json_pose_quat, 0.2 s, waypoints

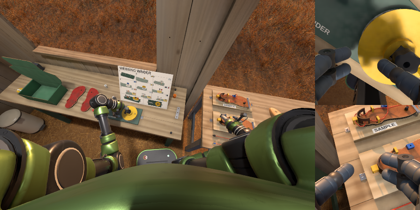R 318 -479 993, 65 -41 -64, -53 -85 0, 34, tips 0 -26 145, 12 25 146, -12 25 146. L 438 241 884, 0 0 -100, 28 -96 0, 32, tips 0 21 143, 12 -29 147, -12 -28 147. Base. Head -4 62. Camera 93 -4 1636, 47 -3 -88, -7 -100 0
{"right": {"position": [0.318, -0.479, 0.993], "rotation": [0.117, 0.872, -0.250, 0.405], "gripper": 0.034, "thumb": [0.000, -0.026, 0.145], "index": [0.012, 0.025, 0.146], "middle": [-0.012, 0.025, 0.146]}, "left": {"position": [0.438, 0.241, 0.884], "rotation": [0.001, 0.990, 0.143, -0.001], "gripper": 0.032, "thumb": [0.000, 0.021, 0.143], "index": [0.012, -0.029, 0.147], "middle": [-0.012, -0.028, 0.147]}, "base": [0.000, 0.000, 0.000], "head": [-0.065, 1.081]}

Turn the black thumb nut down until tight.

{"right": {"position": [0.319, -0.479, 0.992], "rotation": [0.117, 0.872, -0.250, 0.404], "thumb": [0.000, -0.026, 0.146], "middle": [-0.012, 0.026, 0.146]}, "left": {"position": [0.460, 0.238, 0.883], "rotation": [0.000, 0.989, 0.145, 0.000], "gripper": 0.043, "thumb": [0.000, 0.032, 0.146], "middle": [-0.012, -0.028, 0.146]}}
